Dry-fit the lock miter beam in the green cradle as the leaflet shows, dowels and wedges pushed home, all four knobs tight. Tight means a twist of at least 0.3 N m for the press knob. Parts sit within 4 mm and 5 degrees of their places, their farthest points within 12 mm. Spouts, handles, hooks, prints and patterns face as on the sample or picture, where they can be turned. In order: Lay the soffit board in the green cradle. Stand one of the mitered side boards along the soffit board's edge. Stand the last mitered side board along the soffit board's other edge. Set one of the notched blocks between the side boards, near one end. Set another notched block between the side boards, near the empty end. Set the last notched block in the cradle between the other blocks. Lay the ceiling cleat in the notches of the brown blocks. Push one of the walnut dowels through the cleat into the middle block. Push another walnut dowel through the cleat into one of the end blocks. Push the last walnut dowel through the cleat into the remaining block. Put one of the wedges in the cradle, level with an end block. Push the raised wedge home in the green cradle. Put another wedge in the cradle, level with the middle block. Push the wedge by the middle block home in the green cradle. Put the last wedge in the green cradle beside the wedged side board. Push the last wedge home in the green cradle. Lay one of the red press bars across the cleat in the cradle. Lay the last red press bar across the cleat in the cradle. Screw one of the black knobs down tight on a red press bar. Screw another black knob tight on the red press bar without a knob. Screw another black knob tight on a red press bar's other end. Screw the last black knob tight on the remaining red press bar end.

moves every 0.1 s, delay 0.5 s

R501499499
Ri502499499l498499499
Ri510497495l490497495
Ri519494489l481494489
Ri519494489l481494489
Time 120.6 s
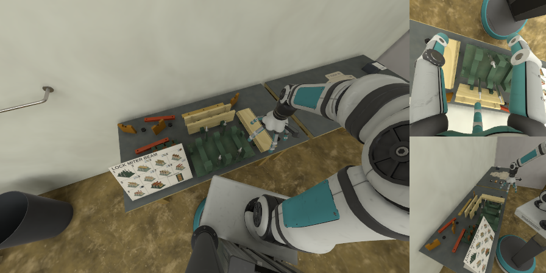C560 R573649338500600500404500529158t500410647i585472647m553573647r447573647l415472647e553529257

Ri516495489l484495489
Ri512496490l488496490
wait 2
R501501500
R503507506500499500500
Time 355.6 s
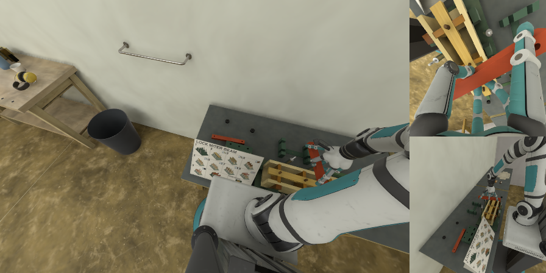C560 R639664299499600501599502483028t500477645i600467640m512518645r487518645l411471645e575533260

R501520498
R499509500
hold
Rt500529481m499477488r502476488
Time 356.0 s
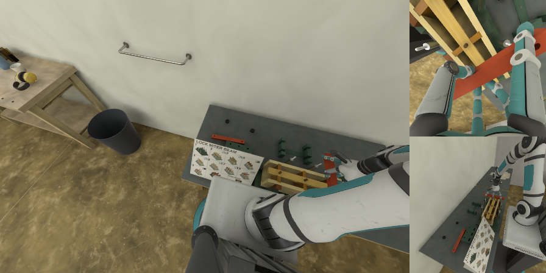C560 R651672288498600500595502470028t500477645i600467640m512518645r487518645l411471645e587538261

hold
R499499499
hold
R498499500
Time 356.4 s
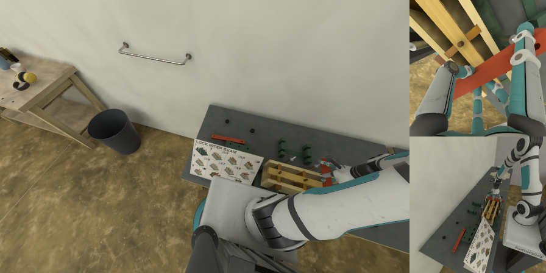C560 R652680287499600501595501470028t500477645i600467640m512518645r487518645l411471645e591540263

R498499500
hold
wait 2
R500501500499500500500
R500503500
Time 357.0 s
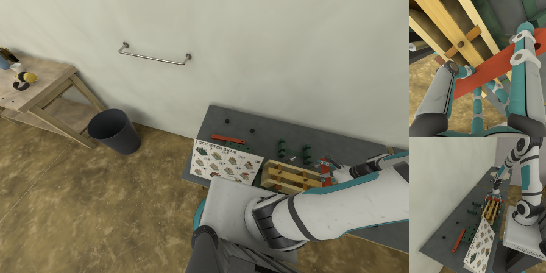C560 R651680287499600501595501470028t500477645i600467640m513518645r487518645l411471645e590540263

R500504500m500477489r501476488
R500504499
R499504499
R499504499
R499504500
R499504500
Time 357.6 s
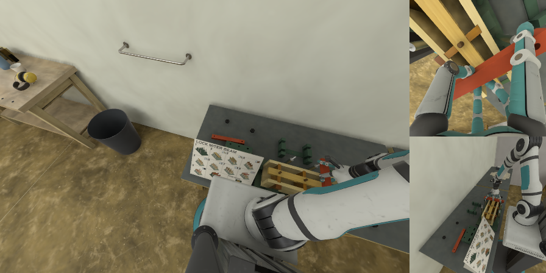C560 R651681287499600500595501470028t500477645i600467640m513518645r487518645l411471645e591541263

R499505499
R499505499
R500504499
R500504500
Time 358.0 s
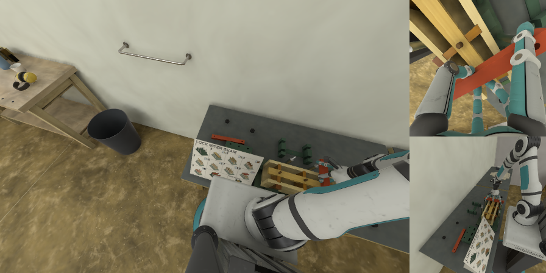C560 R652683287499600500595501470028t500477645i600467640m513518645r487518645l411471645e593541264

R499504500
R499504499t500529480m501477489r500476488
R499505499
R499505499
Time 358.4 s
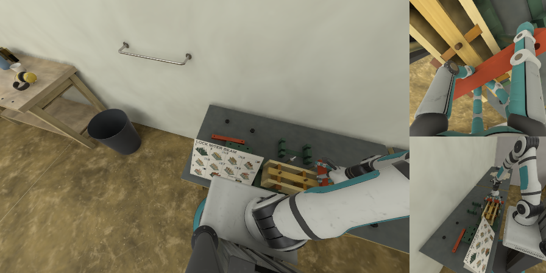C560 R652686287499600500595501470028t500477645i600467640m513518645r487518645l411471645e595543264

R499504500
R499504500
R499504499
R499505499
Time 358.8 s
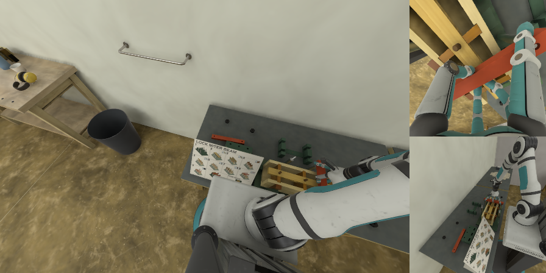C560 R652688287499600500595501470028t500477645i600467640m513517645r487517645l411471645e596544265

R499505499
R500504500
hold
R499500499
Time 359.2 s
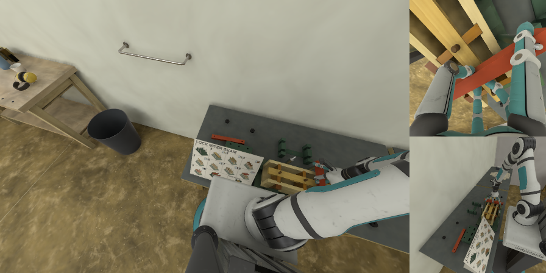C560 R651691287499600500595501470029t500477645i600467640m513517645r487517645l411471645e598545266

Rm502477489r499476488
hold
Rt500523486m498483492r502482492
Rt500508496m500494498r500494498
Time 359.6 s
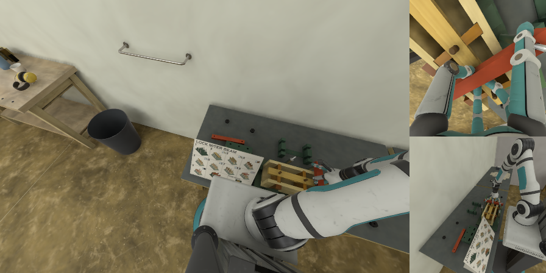C560 R652693287499600500595501470028t500477645i600467640m513517645r487517645l411471645e599546266

Rt500499500m501500500r499500500
Rm501500500r499500500
Rm501501500r499501500
Rt500500499
Rt500498500m503502500r497502500
Rt500493500i504499497m506506500r494507500l492498496
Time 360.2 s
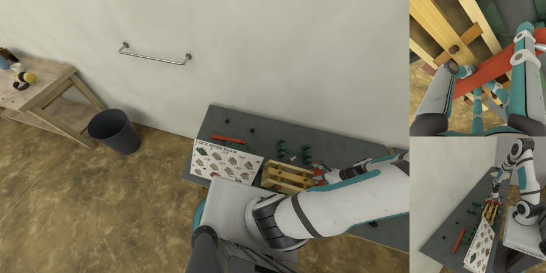C560 R652693287499600500595501470030t500476646i600467640m513518645r487518646l411471645e599546266

Rt500491501i506498496m507508501r493508501l487496492
Rt500494501m504506502r496506501l487496492
R500498500i509497493l487496491
R500489500l488496491
R499480500i507498494l490497492
R499478499
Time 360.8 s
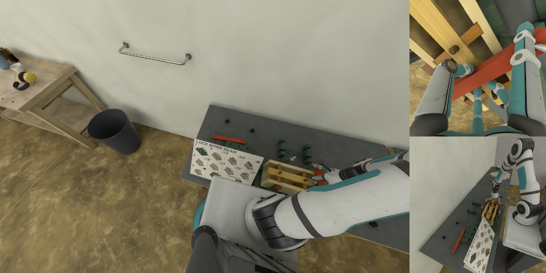C560 R651693287499600500595501470041t500471646i601467639m516522645r483523646l408470644e599546266

R499481499l497499497
R499489499i501500499
hold
hold
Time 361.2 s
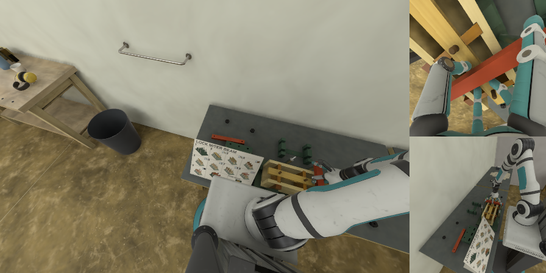C560 R651689287499600500595501470051t500466647i610464632m519527647r480527647l390464632e596544265

hold
Rt500498501i499500501m502502501r498502501l501500501
Rt500484504i493502506m510513504r490513504l507502506
Rt500466505i483505513m522530504r479530505l517505513
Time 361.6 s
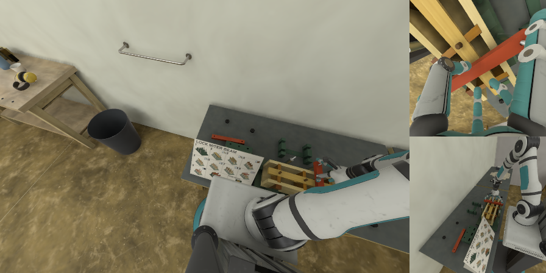C560 R652684287499600500595501470051t500466647i612464630m519527647r480527647l388464630e593542264

Rt500455501i476508515m529540500r472540500l523508515
Rt500461497i479507512m525535496r475535496l521507512
Rt500475495
Rt500486496
hold
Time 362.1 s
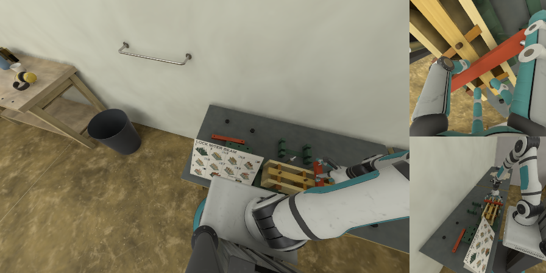C560 R651684287499600500595501470079t500452651i607465634m528538651r472538651l393465634e593542264

hold
Rt500500499
R498495502t500507500i496501501m498498500r502497500l504501501
R494487506i494502501m497496500r503496500l506502501
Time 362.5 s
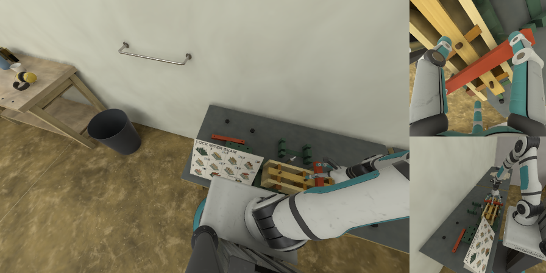C560 R651684287499600500595501470158t500412647i587472646m552572647r448572647l413472646e593542264

R486485515499501500500i495502500l505502500
R476490527499502500500t500503500i496501499m498497499r502497499l504501499
R468497536499504500500t500503500i497501499m498497499r502497499l503501499
R465504540498505500500i496501500m498497500r502496500l504501500
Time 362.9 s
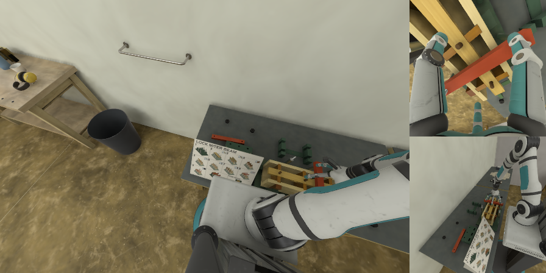C560 R651683288499600500595501470158t500413646i585472647m552571647r449571647l415472647e592541264

R465509541498505500500t500502500i495502500m497496500r503496500l505502500
R464512540498505500500t500503500i495502500m497496500r503495500l505502500
R464513539499505500500t500503500i495502500r503496500l505502500
R464513539499505500500t500503500i495502500m498496500r503496500l505502500
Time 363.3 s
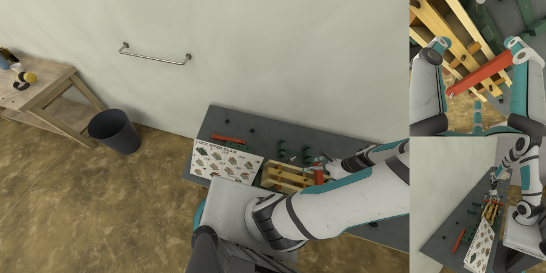C560 R642679298499600498594500466150t500417647i579474646m549567647r452567646l421474646e586539267

R464513538499505500500t500503500i495501500m497496500r503496500l505502500
R463514537498505500500t500503500i495501500r503496500l505502500
R462514536498506500500t500503500i495501500m497496500r503496500l505501500
R461514535499506500500t500504500i495502500m497496500r503496500l506501500
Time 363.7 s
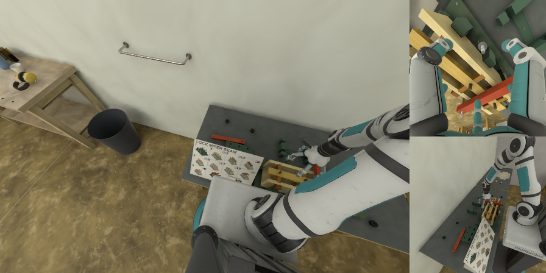C560 R627684315499600495591498459139t500421647i573476646m545563647r455562646l427476646e583540277

R461513534499505500500t500504500i495502500m497496500r503495500l506501500
R460514532499505501500t500504500i495502500m497496500r503496500l505502500
R459514531498505501500t500504500i495502500m497496500r503496500l505502500
R458514530498505501500t500504500i495502500m497496500r504496500l505502500
